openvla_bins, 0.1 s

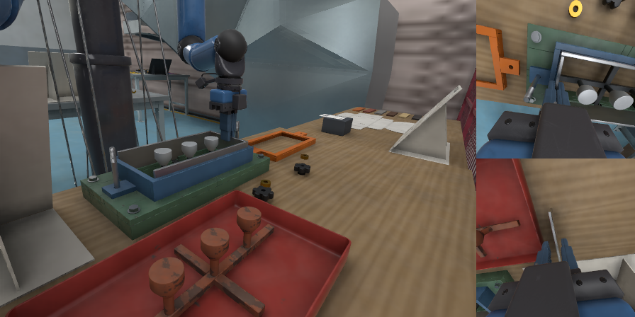R -208 140 167, -5 93 36, -63 25 -73, 24. L -29 -63 674, -5 93 36, -64 25 -73, 6. Base. Camera 279, 5 -93 -36

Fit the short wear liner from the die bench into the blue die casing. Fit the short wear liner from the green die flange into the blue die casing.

128 129 129 127 129 129 64 128 128 128 128 128 128 0 128 128 128
